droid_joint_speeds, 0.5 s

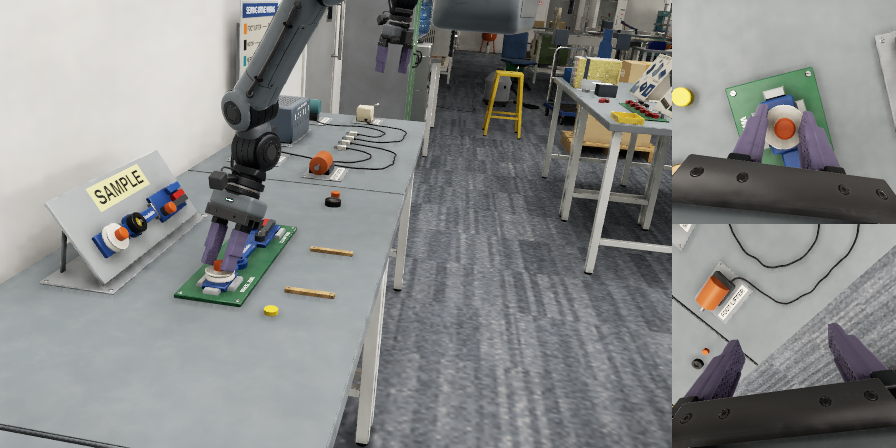R joints -16 107 1 130 -63 1 -24, 339 -409 307, 8 3 -100, -38 -92 -6, 94. L joints 64 77 -119 97 -37 -37 4, 294 588 53, 9 42 -90, 98 -21 0, 36. Torso joints 566. Base. Camera -288 1481 508, 36 -87 -33, -92 -40 6

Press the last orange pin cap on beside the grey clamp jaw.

[0.00, 0.00, 0.00, 0.00, 0.00, 0.00, 0.00, 0.00, 0.08, 0.10, 0.11, 0.37, -0.25, -0.15, -0.02, 0.62, 0.000, 0.000, 0.000, 0.000]
